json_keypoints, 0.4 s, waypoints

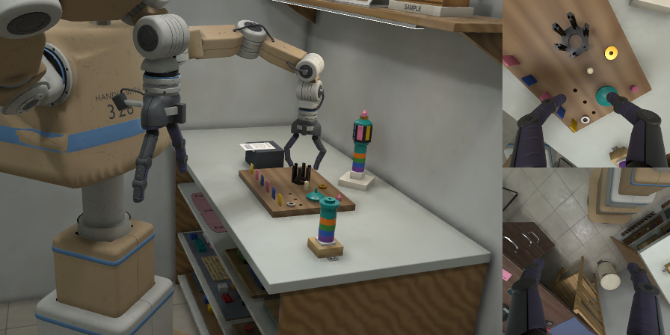R 312 -263 355, 0 0 -100, 0 100 0, 126, tips 0 -74 146, 0 74 147. L 329 597 118, 0 0 -100, 100 9 0, 63, tips 0 40 146, 0 -39 147. Base. Camera 759 -1052 701, -32 88 -34, 93 36 5
{"right": {"points": [311.8, -263.0, 474.6, 311.5, -336.1, 354.7, 311.6, -190.0, 354.6], "thumb": [0.0, -74.4, 146.1], "index": [0.0, 73.6, 146.7]}, "left": {"points": [329.0, 597.3, 238.2, 370.8, 600.9, 118.3, 288.0, 593.3, 118.0], "thumb": [0.0, 40.3, 145.9], "index": [0.0, -39.4, 146.8]}, "base": [0.0, 0.0, 0.000]}

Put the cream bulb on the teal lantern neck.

{"right": {"points": [312.2, -262.8, 474.5, 311.9, -336.0, 354.5, 312.0, -189.9, 354.4]}, "left": {"points": [329.6, 597.5, 237.7, 371.3, 601.3, 117.8, 288.6, 593.7, 117.6], "thumb": [0.0, 40.5, 146.0], "index": [0.0, -39.2, 146.8]}, "base": [-39.8, 57.5, -0.080]}
